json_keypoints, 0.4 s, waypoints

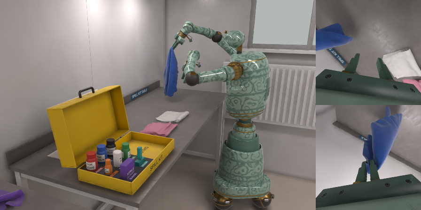R 627 -9 451, 61 1 -79, -54 74 -41, 10. L 452 191 232, 39 -12 -92, -56 76 -33, 50. Base. Camera -260 2138 667, 41 -86 -30, -90 -43 -1
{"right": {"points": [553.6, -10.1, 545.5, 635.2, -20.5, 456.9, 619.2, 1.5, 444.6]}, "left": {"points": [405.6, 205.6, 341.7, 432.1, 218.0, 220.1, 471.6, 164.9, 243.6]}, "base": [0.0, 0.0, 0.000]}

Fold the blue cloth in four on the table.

{"right": {"points": [552.7, -11.9, 547.2, 631.1, -23.0, 456.1, 621.2, -1.1, 448.5]}, "left": {"points": [398.5, 191.8, 347.6, 445.2, 205.2, 232.8, 469.9, 147.0, 255.8]}, "base": [0.0, -0.5, 0.000]}
